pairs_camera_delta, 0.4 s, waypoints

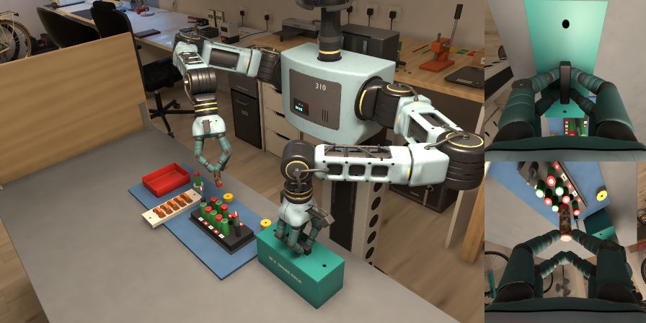R -70 15 1010, 14 99 10, 99 -14 -4, 12, tips 18 -13 130, 19 15 131, -19 6 127, -19 -4 127. L 129 185 900, 8 84 54, -77 39 -50, 9, tips 19 12 130, 19 -13 130, -19 -13 130, -19 12 131. Base. Camera 753, -8 -84 -53

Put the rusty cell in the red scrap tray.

R: position x=-76 y=-37 z=+77 rotation rx=+12.7 ry=+18.0 rz=+4.8 grip=-12 thumb thumb_x=+0 thumb_y=+16 thumb_z=-7 index index_x=+0 index_y=-27 index_z=-14 middle middle_x=+0 middle_y=-16 middle_z=-9 ring ring_x=+0 ring_y=+16 ring_z=-9 | L: position x=+0 y=+1 z=+1 rotation rx=+0.1 ry=+0.0 rz=+0.0 grip=-9 thumb thumb_x=+0 thumb_y=-30 thumb_z=-17 index index_x=+0 index_y=+46 index_z=-40 middle middle_x=+0 middle_y=+45 middle_z=-43 ring ring_x=+0 ring_y=-46 ring_z=-42 | base forward=+0 left=+0 turn_left=+0.0
